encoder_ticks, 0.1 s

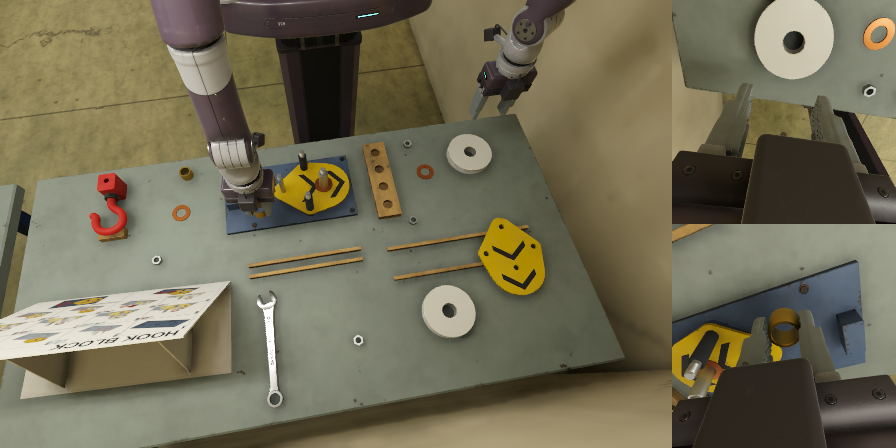R joints 2 38 46 83 -1 13 6, 415 -202 92, 0 0 -100, -13 -99 0, 29. L joints 35 42 15 130 -1 -7 -35, 275 341 148, 0 0 -100, 0 -100 0, 56. Torso joints 894. Base. Camera 788 -87 816, -39 6 -92, 15 99 0
2073,2483,2577,2988,2041,2192,2115,29,2451,2522,2215,3529,2037,1971,1653,56,894,0,0,2048

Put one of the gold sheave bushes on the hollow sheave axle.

1988,2412,2594,3059,2065,2177,2175,0,2451,2522,2215,3529,2034,1971,1656,56,894,0,0,2048
